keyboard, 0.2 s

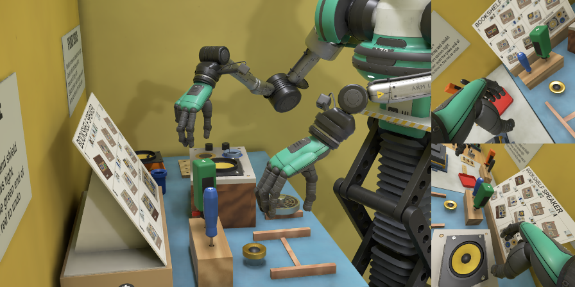R -52 378 1271, 0 100 0, -55 0 -83, 64, tips 15 7 125, 24 86 126, 6 86 126, -10 40 66, -21 39 59. L 124 389 869, 0 100 0, 99 0 10, 56, tips 15 -11 124, 21 -82 125, 4 -82 125, -13 -83 122, -28 -84 109. Base. Camera 593, 0 30 96, 100 2 0

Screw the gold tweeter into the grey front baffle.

R> d2 r1 s5
